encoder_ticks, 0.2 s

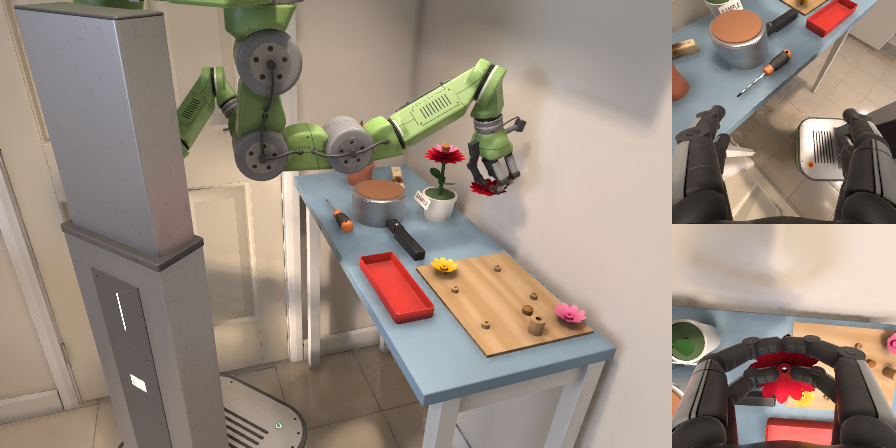R joints 46 -7 84 41 46 -125 125, 446 -558 181, 24 -19 -95, -59 -81 2, 0, tips 18 -8 130, 18 4 130, -18 14 131, -18 -13 131. L joints 2 -27 48 105 160 160 135, 364 36 150, -1 -69 -73, -100 0 2, 126, tips 18 74 147, 18 -74 147, -18 -74 147, -18 74 147. Torso joints 735. Base. Camera -639 -762 644, 76 44 -48, 51 -86 2
2566,1963,3003,2520,2571,626,3466,0,18,-8,130,18,4,130,-18,14,131,-18,-13,131,2074,1741,2590,3239,3866,3867,3587,126,18,74,147,18,-74,147,-18,-74,147,-18,74,147,735,0,0,2048

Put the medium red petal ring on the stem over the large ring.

2508,1986,3019,2522,2630,540,3533,0,18,-6,129,18,2,129,-18,10,128,-18,-10,129,2074,1741,2589,3239,3867,3866,3587,126,18,74,147,18,-74,147,-18,-74,147,-18,74,147,735,0,0,2048
